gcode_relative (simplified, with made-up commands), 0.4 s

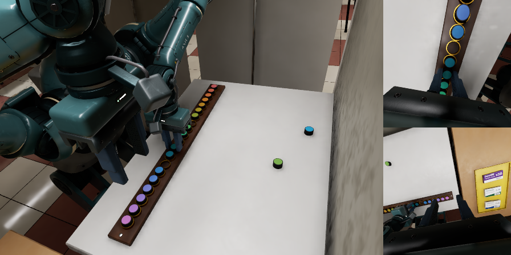R 400 -311 280, 0 0 -100, 0 -100 0, 44. L 288 -46 34, 0 0 -100, -100 0 0, 22. Base. Camera 607 -492 532, -38 67 -63, 91 40 -12

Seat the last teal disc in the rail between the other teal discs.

T2 G91 G1 X0.2 Y-0.1 Z-1.1 A0.0 B0.0 C0.0 S32.5
